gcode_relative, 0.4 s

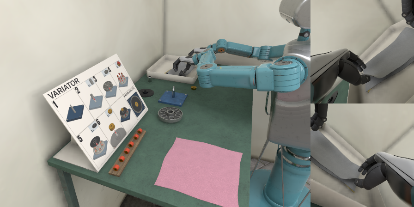R 766 -175 47, 42 9 -90, 88 19 43, 24, tips 15 27 124, 21 66 125, 4 66 125. L 730 22 48, 42 9 -90, -88 -20 -43, 24, tips 15 -27 125, 21 -66 125, 4 -66 125. Base. Camera -37 1072 565, 59 -63 -50, -73 -68 0

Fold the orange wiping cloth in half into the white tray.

T1 G91 G1 X-11.4 Y-1.8 Z24.4 A-0.4 B1.4 C-0.1 S24.3
T2 G91 G1 X-12.0 Y-2.7 Z24.7 A-0.4 B1.4 C0.0 S23.7
